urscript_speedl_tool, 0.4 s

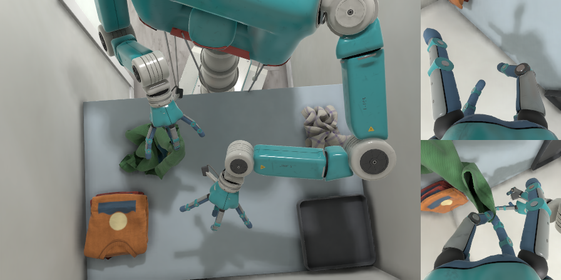R -92 889 105, 21 62 -75, 38 -76 -52, 0, tips 0 -2 123, 76 0 122, 0 5 124, -75 0 122. L 12 946 -94, -28 62 -74, 7 78 63, 34, tips 0 24 123, 92 0 112, 0 -24 123, -96 0 109. Base. Camera 1932, 0 99 13, 100 0 0

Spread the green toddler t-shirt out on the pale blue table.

speedl(in_tool([0.000, 0.000, 0.000, 0.00, 0.00, 0.00]), a=5) # right
rq_move(255) # right
set_thumb([0.000, 0.000, 0.000]) # right
set_index([-0.003, 0.000, 0.000]) # right
set_middle([0.000, 0.000, 0.000]) # right
set_ring([0.000, 0.000, 0.000]) # right
speedl(in_tool([0.000, 0.000, 0.000, 0.00, 0.00, 0.00]), a=5) # left
rq_move(185) # left
set_thumb([0.000, 0.000, 0.000]) # left
set_index([0.000, 0.000, 0.000]) # left
set_middle([0.000, 0.000, 0.000]) # left
set_ring([0.000, 0.000, 0.000]) # left
set_base([0.000, 0.000, 0.000])
